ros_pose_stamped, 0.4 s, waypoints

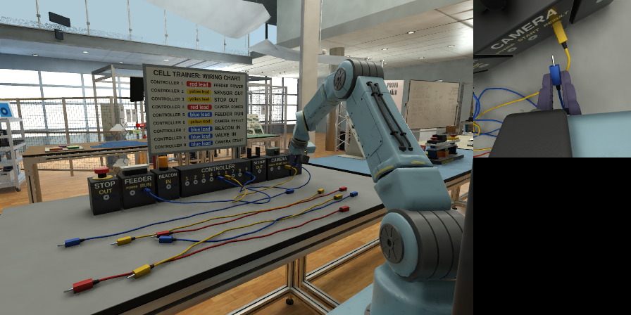R 657 -296 85, 44 -10 -89, -24 -97 0, 13. Base. Camera -112 507 293, 81 -56 -17, -57 -82 -1
pose: {position: {x: 0.6573, y: -0.2965, z: 0.0846}, orientation: {x: 0.966, y: -0.117, z: 0.231, w: 0.026}}
gripper: {position: 0.0127}
base: {forward: 0.0000, left: 0.0000, turn_left: 0.000}

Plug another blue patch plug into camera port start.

pose: {position: {x: 0.6756, y: -0.2848, z: 0.0625}, orientation: {x: 0.972, y: -0.003, z: 0.236, w: -0.002}}
gripper: {position: 0.0000}
